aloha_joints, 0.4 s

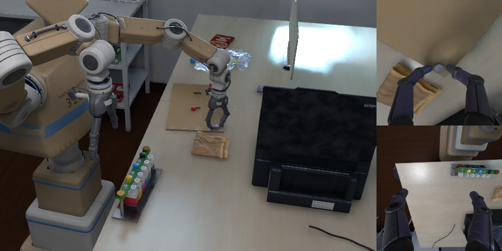R joints 153 36 -112 125 -76 49 85, 280 -248 385, 0 0 -100, 0 100 0, 126, tips 0 -74 146, 0 74 147. L joints 84 35 -120 47 -60 18 -24, 464 447 25, 0 0 -100, 67 74 0, 29, tips 0 23 146, 0 -22 147. Torso joints 499. Base. Camera 729 -1185 1094, -19 82 -55, 97 24 2
[1.465, 0.604, -2.100, 0.815, -1.040, 0.313, -0.412, 0.23, 0.000, 0.023, 0.146, 0.000, -0.022, 0.147, 2.675, 0.635, -1.959, 2.187, -1.321, 0.859, 1.490, 1.00, 0.000, -0.074, 0.146, 0.000, 0.074, 0.147, 0.499, 0.000, 0.000, 0.000]

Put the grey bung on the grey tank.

[1.465, 0.607, -2.099, 0.818, -1.034, 0.314, -0.420, 0.18, 0.000, 0.018, 0.146, 0.000, -0.017, 0.147, 2.675, 0.635, -1.959, 2.187, -1.321, 0.859, 1.489, 1.00, 0.000, -0.074, 0.146, 0.000, 0.074, 0.147, 0.499, 0.000, 0.000, 0.000]
